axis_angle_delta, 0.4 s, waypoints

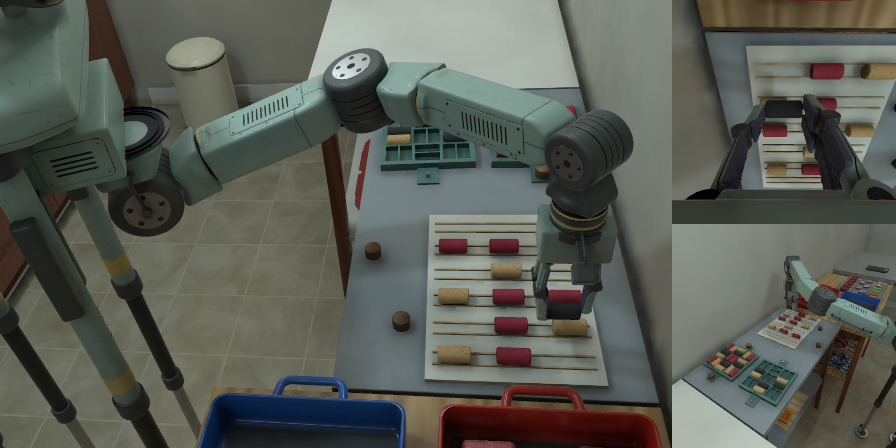R 742 -347 92, 1 0 -100, -93 37 -1, 44. Base. Camera 372 -874 795, 12 74 -66, 96 -25 -11

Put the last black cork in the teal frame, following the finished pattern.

position: -0.2 10.5 0.4; rotation: 0.07 0.70 0.72 0.5; gripper: 4.0
base: 0.0 0.0 0.0
